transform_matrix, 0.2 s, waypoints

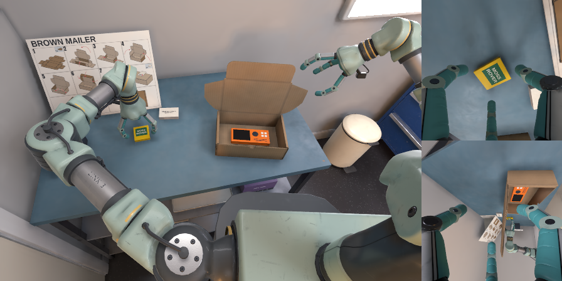R 631 -167 1040, 16 63 -76, -85 48 22, 100, tips 0 -58 147, 50 29 147, -50 29 147. L 530 444 846, 0 0 -100, 96 28 0, 94, tips 0 55 147, 47 -28 147, -47 -28 147. Base. Camera -24 192 1544, 59 -2 -81, 2 -100 4
right matrix: -0.503 -0.849 0.162 0.631 -0.608 0.481 0.631 -0.167 -0.614 0.219 -0.758 1.040; gripper: 0.100; thumb: 0.000 -0.058 0.147; index: 0.050 0.029 0.147; middle: -0.050 0.029 0.147
left matrix: -0.278 0.961 0.004 0.530 0.961 0.278 -0.001 0.444 -0.002 0.003 -1.000 0.846; gripper: 0.094; thumb: 0.000 0.055 0.147; index: 0.047 -0.028 0.147; middle: -0.047 -0.028 0.147
base: 0.000 0.000 0.000

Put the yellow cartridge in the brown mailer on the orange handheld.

right matrix: -0.503 -0.849 0.162 0.631 -0.608 0.481 0.632 -0.167 -0.614 0.219 -0.758 1.040; gripper: 0.101; middle: -0.051 0.029 0.146
left matrix: -0.278 0.961 0.004 0.530 0.961 0.278 -0.002 0.445 -0.002 0.003 -1.000 0.834; gripper: 0.077; thumb: 0.000 0.045 0.147; index: 0.039 -0.023 0.147; middle: -0.039 -0.022 0.147
